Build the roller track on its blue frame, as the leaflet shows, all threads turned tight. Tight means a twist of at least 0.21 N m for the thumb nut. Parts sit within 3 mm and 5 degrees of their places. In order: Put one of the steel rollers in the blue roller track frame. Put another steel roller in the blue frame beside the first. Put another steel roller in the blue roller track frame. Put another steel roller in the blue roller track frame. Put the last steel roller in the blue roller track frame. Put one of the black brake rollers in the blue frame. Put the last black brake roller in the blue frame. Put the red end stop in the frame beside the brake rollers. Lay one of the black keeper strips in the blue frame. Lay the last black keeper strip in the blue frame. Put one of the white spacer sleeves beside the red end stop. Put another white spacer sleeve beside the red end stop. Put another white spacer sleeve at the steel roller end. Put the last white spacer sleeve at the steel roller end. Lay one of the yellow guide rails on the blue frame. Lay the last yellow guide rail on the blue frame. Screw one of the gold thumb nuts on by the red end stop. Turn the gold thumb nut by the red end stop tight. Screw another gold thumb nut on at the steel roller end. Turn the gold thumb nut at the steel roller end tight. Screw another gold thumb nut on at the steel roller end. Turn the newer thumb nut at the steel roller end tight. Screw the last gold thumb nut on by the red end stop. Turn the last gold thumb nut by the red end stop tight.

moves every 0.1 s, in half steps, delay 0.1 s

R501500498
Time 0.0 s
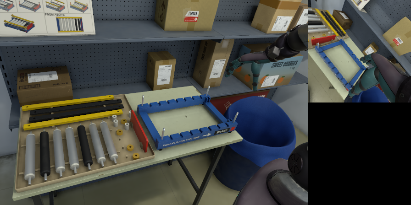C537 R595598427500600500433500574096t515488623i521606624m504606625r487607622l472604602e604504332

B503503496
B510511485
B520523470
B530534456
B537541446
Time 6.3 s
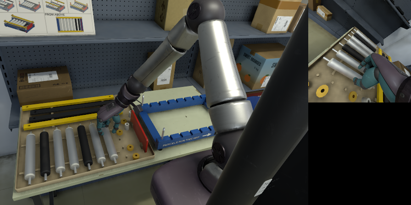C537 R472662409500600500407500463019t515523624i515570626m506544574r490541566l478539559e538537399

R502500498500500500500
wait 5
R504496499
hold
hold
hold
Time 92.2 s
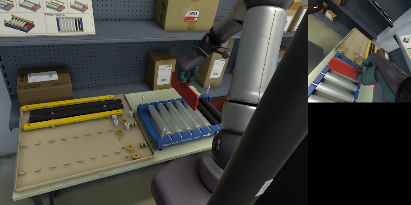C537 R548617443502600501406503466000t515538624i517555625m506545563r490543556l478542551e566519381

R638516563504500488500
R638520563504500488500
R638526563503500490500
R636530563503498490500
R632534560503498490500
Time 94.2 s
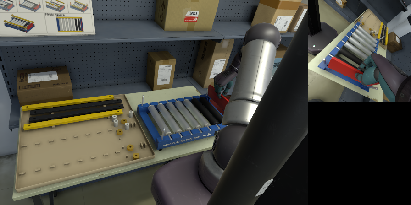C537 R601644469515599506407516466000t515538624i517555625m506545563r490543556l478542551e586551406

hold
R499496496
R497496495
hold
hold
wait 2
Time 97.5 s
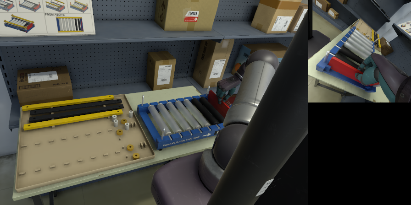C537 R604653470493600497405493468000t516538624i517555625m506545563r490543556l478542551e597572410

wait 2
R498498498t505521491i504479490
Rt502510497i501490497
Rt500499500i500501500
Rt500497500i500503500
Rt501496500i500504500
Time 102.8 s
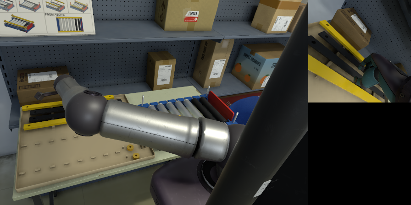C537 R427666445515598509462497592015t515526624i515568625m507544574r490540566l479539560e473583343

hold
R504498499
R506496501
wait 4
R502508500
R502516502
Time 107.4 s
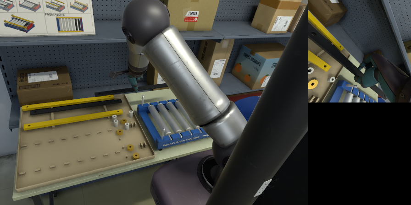C537 R497642464525596513462497592009t515530624i515562625m507545563r490542556l478542551e499536364

R648478535
R648478537
R648480537
R646482536
R631486532
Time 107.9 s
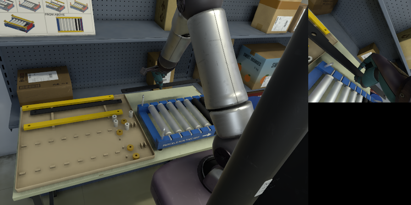C537 R523639470525596513461498592009t515530624i515562625m507545563r490542556l478542551e528524379

R607490526
R572506517
R543520509
R522528503
R510526501
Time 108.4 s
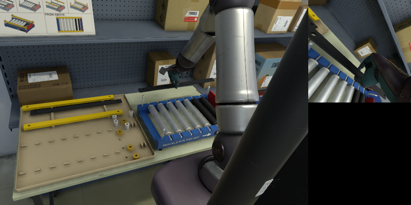C537 R542639476524596513461498592009t515530624i515562625m507545563r490542556l478542551e547523386

hold
R502508498
hold
hold
hold
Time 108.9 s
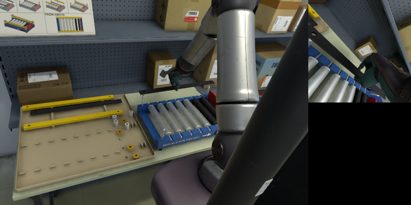C537 R543642476524596513461498592009t515530624i515562625m507545563r490542556l478542551e550524389

hold
hold
hold
R500500498
hold
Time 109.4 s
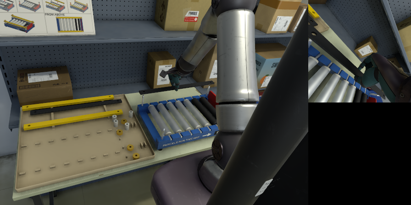C537 R543642476524596513461498592009t515530624i515562625m507545563r490542556l478542551e550524389

hold
R500498498
hold
hold
R501500496
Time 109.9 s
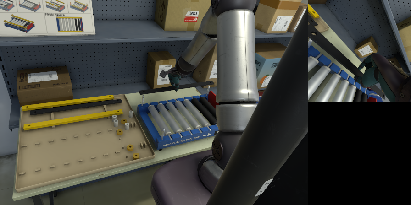C537 R543642476524596513461498592009t515530624i515562625m507545563r490542556l478542551e550524389

R501504496498500498500
R501510496
R501512496
R502514498
R502514498500502498500
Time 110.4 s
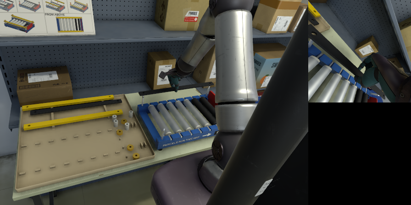C537 R542644475525596512461499592009t515530624i515562625m507545563r490542556l478542551e549525389

R502514498
R500514498
R502512498500500498500
hold
hold
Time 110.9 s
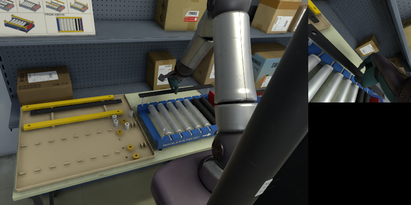C537 R543647475526596512461499592009t515530624i515562625m507545563r490542556l478542551e548527391

R500500498
hold
hold
R500500498
R500504500
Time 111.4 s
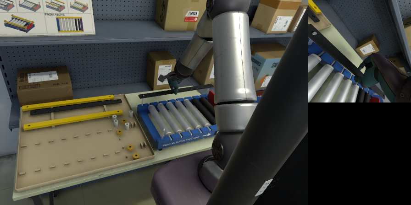C537 R543647475527596512461499592009t515530624i515562625m507545563r490542556l478542551e548527391

R500508500
R500510500e512508512
R502512498e515508510
R503512496e517508511
R503514496e512510512
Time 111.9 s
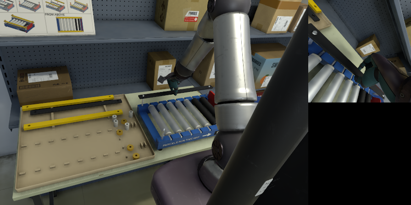C537 R543649475527596512461499592009t515530624i515562625m507545563r490542556l478542551e549528393

R502518498e510512514
R500496500e496500499
Re491494493
R500482500502500500500
R500492498
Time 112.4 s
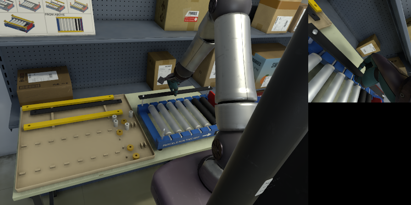C537 R543649475527596512461499592009t515530624i515562625m507545563r490542556l478542551e550528393

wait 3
R502498500
hold
R502498502t505536483r500501499
R500500502
R500504500
R500508500
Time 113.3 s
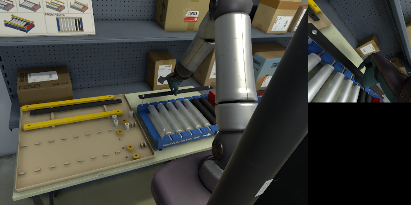C537 R543649476527596512461499592009t515530624i515562625m507545563r490543556l478542551e550528393

R500512498
R500512498
R501514496500500498500
R501514496
R500514498
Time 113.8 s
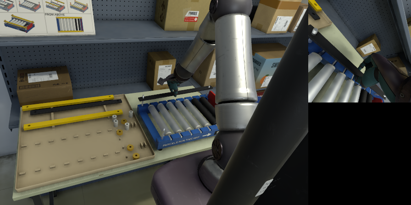C537 R543651475527596512461499592009t515530624i515562625m507545563r490543556l478542551e551529394

R500510500
R500506500
hold
hold
hold
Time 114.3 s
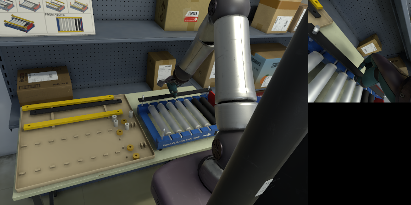C537 R543653475527595512461499592009t515530624i515562625m507545563r490543556l478542551e551531396

hold
R502500498
R503504496
R503508496502502500500
R501512496
R500514498
R500514500500500498500
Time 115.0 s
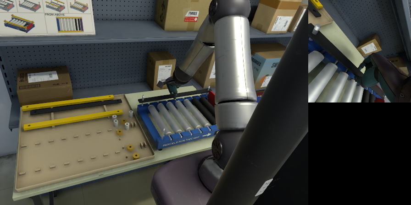C537 R543655475527595513462499592008t515530624i515562625m507545563r490543556l478542551e552531396

R500512502
R500512500
R500510498
hold
hold
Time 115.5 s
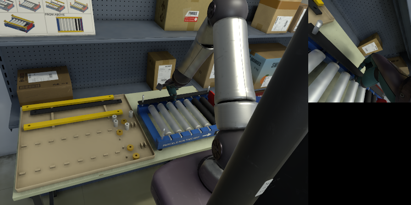C537 R543657475528595513462499592009t515530624i515562625m507545563r490543556l478542551e551533398

hold
hold
R500502498
R503504496
R503508496
R500510498
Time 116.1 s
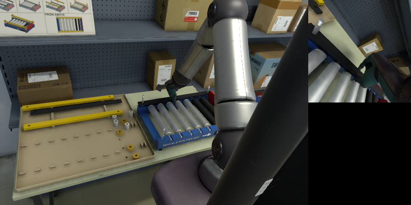C537 R543659475528595513462499592008t515530624i515562625m507545563r490543556l478542551e552534399

R500510498
R500510500
R500510500500500502500
R502512498
R502510498
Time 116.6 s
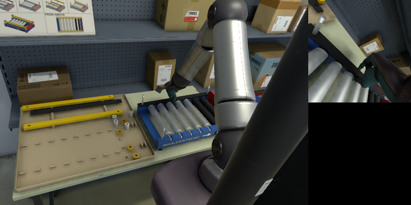C537 R543661475528595513461499592008t515530624i515562625m507545563r490543556l478542551e553535400

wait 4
R500502498t503532486i505471487
Rt501514496i502487496
Rt500499500i500501500
Rt500497500i499503500
Rt500496500i499504500
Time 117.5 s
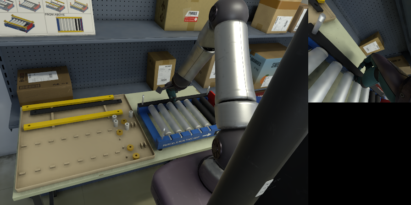C537 R543661475527595513462499592010t515529624i516563625m507545563r490543556l478542551e554536401

R501496496i500504500
R500480498t500497500i500502500
R498460498t500499500i500499500m500499503r500498502l500499502
R492432497i500499500m500499506r500499503l500499503
R479410495t501501500r500498507l501497504
